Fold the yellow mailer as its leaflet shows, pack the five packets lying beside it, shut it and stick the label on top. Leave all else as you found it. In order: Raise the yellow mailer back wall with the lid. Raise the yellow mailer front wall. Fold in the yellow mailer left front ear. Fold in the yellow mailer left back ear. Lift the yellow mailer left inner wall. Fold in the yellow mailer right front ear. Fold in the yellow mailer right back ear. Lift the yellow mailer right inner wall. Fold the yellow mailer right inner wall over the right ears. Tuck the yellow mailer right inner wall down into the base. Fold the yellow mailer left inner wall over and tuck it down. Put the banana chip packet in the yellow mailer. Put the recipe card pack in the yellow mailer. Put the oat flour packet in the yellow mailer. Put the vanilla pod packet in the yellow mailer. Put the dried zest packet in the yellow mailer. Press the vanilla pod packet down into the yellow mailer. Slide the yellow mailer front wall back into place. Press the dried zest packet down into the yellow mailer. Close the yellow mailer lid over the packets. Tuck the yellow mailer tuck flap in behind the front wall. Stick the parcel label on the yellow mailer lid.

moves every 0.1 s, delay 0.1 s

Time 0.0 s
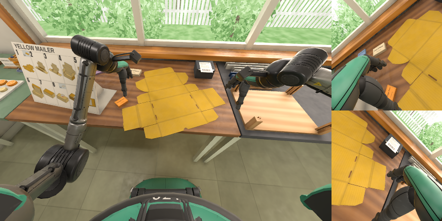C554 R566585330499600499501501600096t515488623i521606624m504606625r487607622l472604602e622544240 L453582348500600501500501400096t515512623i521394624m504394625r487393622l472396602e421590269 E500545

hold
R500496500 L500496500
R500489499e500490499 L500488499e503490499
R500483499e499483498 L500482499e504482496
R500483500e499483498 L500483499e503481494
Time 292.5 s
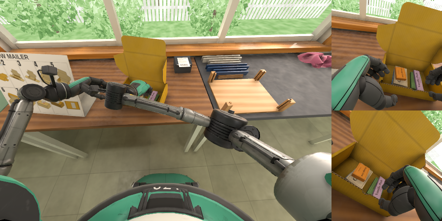C555 R466600341506597522525477594020t515529624i521564626m504564625r488566622l472567609e539575287 L429591342573567510514500401052t515487624i521420626m504420625r488419621l473417609e390585232 E500548

R500498498
hold
hold
R500500499
hold
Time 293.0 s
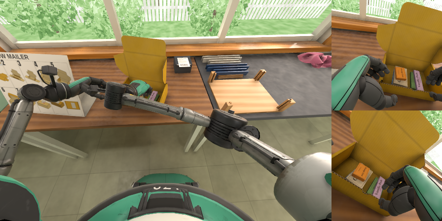C555 R466599340506597522525477594020t515529624i521564626m504564625r488566622l472567609e539575287 L429591342573567510514500401052t515487624i521420626m504420625r488419621l473417609e390585232 E500548

R501503500t500495500i500505499m500505500r499504500l500505500
R502511501t500494500i500506499m500507500r499506500l500506500e504498503
R503517501500501500500i500506500r500505500e506495505
R503519502e506494506
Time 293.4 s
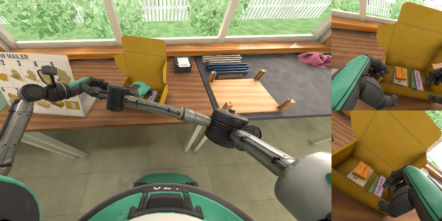C555 R466602340506597522525477594030t515525624i521569625m504570625r487570622l472572609e540575287 L429591342573567510514500401052t515487624i521420626m504420625r488419621l473417609e390585232 E500548

R502518503e504495504
R501518504e502500501
R501515503e501502498
R501508501
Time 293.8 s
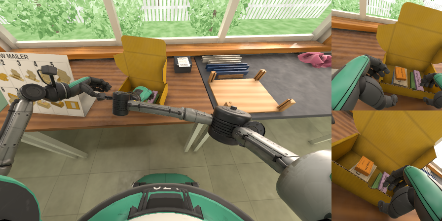C555 R467610341506597522526477594033t515523624i521571625m504571625r488571622l472573609e542573289 L429591342573567510514500401052t515487624i521420626m504420625r488419621l473417609e390585232 E500548

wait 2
R500500500
Rt500504500i500495500m500496500r500495500l500495500
Rr500494500
Rt500504500i500495500m500496500r500494500l500495500
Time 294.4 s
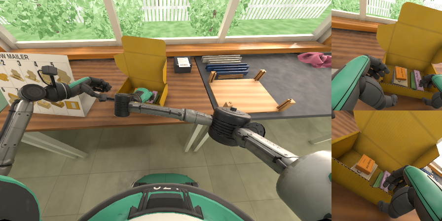C555 R467612342506597522526477594031t515524624i521570625m504571625r488570622l472572609e542574288 L429591342573567510514500401052t515487624i521420626m504420625r488419621l473417609e390585232 E500548

Rt500503500i500495500m500495500r500494500l500495500
Rt500503500i500495500r500494500l500495500
Rt500503500i500495500m500495500r500494500l500495500
Rt500503500i500494500m500495500r500494500l501495500
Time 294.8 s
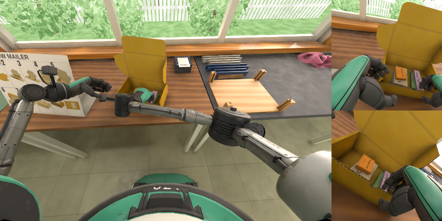C555 R467612342506597522526477594020t515528624i521563626m504564625r488562622l472565609e542574288 L429591342573567510514500401052t515487624i521420626m504420625r488419621l473417609e390585232 E500548

Rt500503500i500494500m500495500r500494500l501495500
Rt500503500i500494500m500495500r500494499l500495500
Rt500504500i500494500m500495500r500494499l500495500
Rt500504500i500494500m500495500l500495500
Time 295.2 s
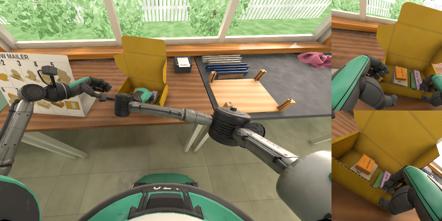C555 R467612342506597522526477594011t515532624i521556626m504559625r488555622l473559609e542574288 L429591342573567510514500401052t515487624i521420626m504420625r488419621l473417609e390585232 E500548

Rt500504500m500495500r499500500l500495500
Rt500504500m500495500r500501500l500497500
Rt500502500i500496499m500500499r500499500l500496500
Rt500508498i499493498m500500499l500496500
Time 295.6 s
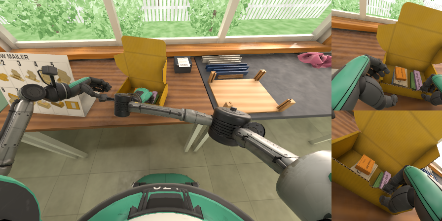C555 R467612342506597522526477594001t515535624i521551626m504552625r487553622l472553609e542574288 L429591342573567510514500401052t515487624i521420626m504420625r488419621l473417609e390585232 E500548

Rt501514495i499490496m500499498r500498499l501499500
Rt502517493m500497498r500498499l501498499
R500500499t502518493i499490496m500496499
hold
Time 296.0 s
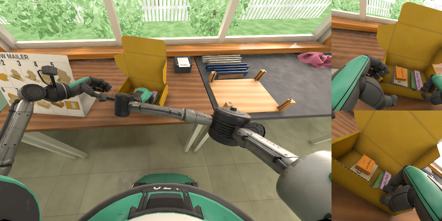C555 R467612342506597522526477594000t515536624i521549625m504552624r487551621l472552610e542574288 L429591342573567510514500401052t515487624i521420626m504420625r488419621l473417609e390585232 E500548

Ri499491497
Rl501499500
hold
hold
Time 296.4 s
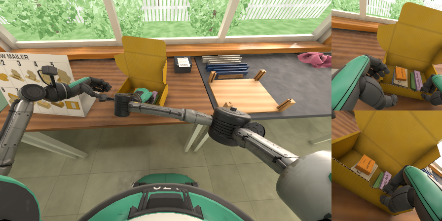C555 R467612342506597522526478594000t515536624i521549625m504550624r487551621l472551609e542574288 L429591342573567510514500401052t515487624i521420626m504420625r488419621l473417609e390585232 E500548

R508500498500498500500
R517500495500497500500
R521500494500497500500
R521500495500497500500
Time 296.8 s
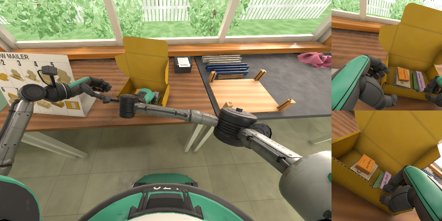C555 R472612340505597522522478595000t516537624i521549625m504550624r487551621l472551610e547575288 L429591342573567510514500401052t515487624i521420626m504420625r488419621l473417609e390585232 E500548

R521500495500496500500
R520500494500496500500
R520499494500497500500
R520499495500497500500e525497498
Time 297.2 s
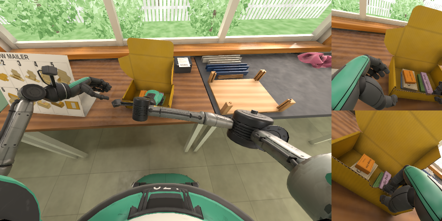C555 R480612338504597522517477596000t516537624i521549625m504551624r487551621l473551610e558576287 L429591342573567510514500401052t515487624i521420626m504420625r488419621l473417609e390585232 E500548

R520500495500496500500e525496498
R520500494500496500500
R520499494500497500500t501517494m500497498l499498499
R520499494500497500500
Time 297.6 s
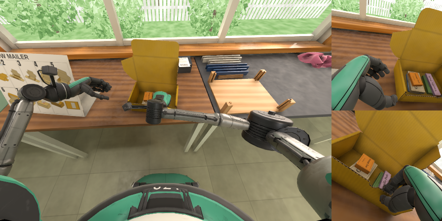C555 R489612335503597522511477597000t516537624i521550625m504551624r487551621l472551610e569575285 L429591342573567510514500401052t515487624i521420626m504420625r488419621l473417609e390586232 E500548

R520500494500497500500
R520500494500496500500
R520499495500496500500
R520499495500497500500e524492493
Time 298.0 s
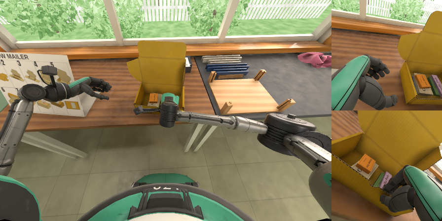C555 R498612332501597523505477597000t516537624i521550626m504550624r487551621l471550609e579574282 L429591342573567510514500401052t515487624i521420626m504420625r488419621l473417609e390585232 E500548

R520499495500497500500
R518499495500497500500
R511500496500498500500
R504500498t500516494m501496498l501499500
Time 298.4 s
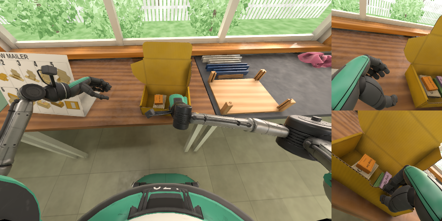C555 R505612330500597523501477597000t516537624i521550626m504550624r487551621l471550609e589571278 L429591342573567510514500401052t515487624i521420626m504420625r488419621l473417609e390585232 E500548

hold
hold
R500499500t500508498i500495498m500498499 L506502515499501500500
Rt501500500i500501500m499500500r500501500l499500500 L512504531498501499500
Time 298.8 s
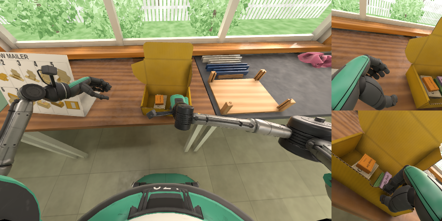C555 R506612330500597523500477597000t515537624i521550626m505550624r487551621l472550609e590570277 L429591342573567510514500401052t515487624i521420626m504420625r488419621l473417609e390585232 E500548

Rt500499500m499501500l499501500 L513505539498501500500
R500498501t500499499i500502500m500502500r500502500l500502500 L513506539499501500500
R500487499t500499499i500502500m500503500r500503500l500503500 L513506537499501500500
R499475499499499500500t500498499i500503500m500503500r500503500l500504500 L513505537499501500500
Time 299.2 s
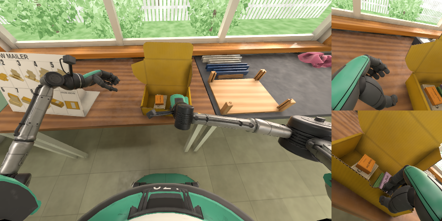C555 R506611330500597523501477597002t516534624i521552626m504552624r487552621l472552609e590570277 L435594358574567506511497401052t515487624i521420626m504420625r488419621l473417609e393585248 E500548

R494473503496497499500t500492500i500512500m500510501r500509500l499510500 L514505537499501500500
R486478508493494499500t499491501i500513500m500511501r500510500l500512500 L514505538499501500500
R476488518490490499500t499495501m500510501r500510501l502508500e482489519 L513506539
R469497527488487499500t500500501r500506501l500507500e474489522 L513506539499500500500
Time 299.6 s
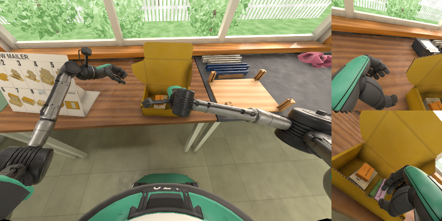C555 R503601331500598518496482598018t515528624i521561625m504561625r487560621l471561609e588567281 L440596372575566503509494401052t515487624i521420626m504420625r488419621l473417609e400583265 E500548

R466503530488487498500l500505500e469492521 L513506538499501500500
R468508529490489499500t500501500e467496518 L512505535
R476516521493493500500e475500510 L508502521500500501500
R486523511496496500500 L503500507
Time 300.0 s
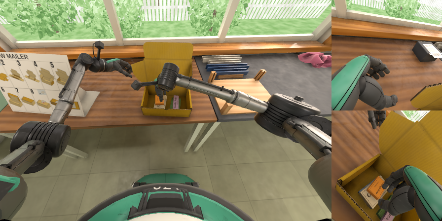C555 R488603344501600499476501597023t515528625i521566626m504566625r487566622l472568609e575563290 L447599389575566500507492401052t515487624i521420626m504420625r488419621l473417609e411576280 E500548

R495523504499498500500
R499522500
R500520500
R501517500
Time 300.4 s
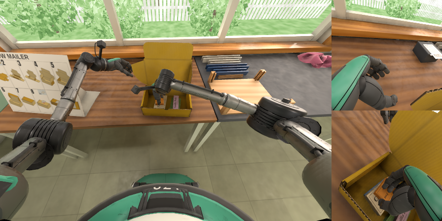C555 R485613346501600496474504596023t515528625i521566626m504566625r487566622l472569609e571566290 L447599390575566501507493401052t515487624i521420626m504420625r488419621l473417609e412575282 E500548

R501511500
hold
R502510498i500503501
Ri500504501m500502501
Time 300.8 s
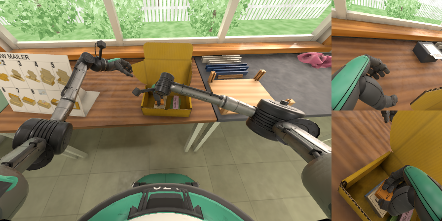C555 R485614347500600498474502597021t515528625i521563624m504565625r487566622l472569609e571568290 L447599390575566501508493401052t515487624i521420626m504420625r488419621l473417609e412576283 E500548

hold
Ri500505502
Rm501502501
Ri500506502 L500500502
hold
Ri500507502m500502501
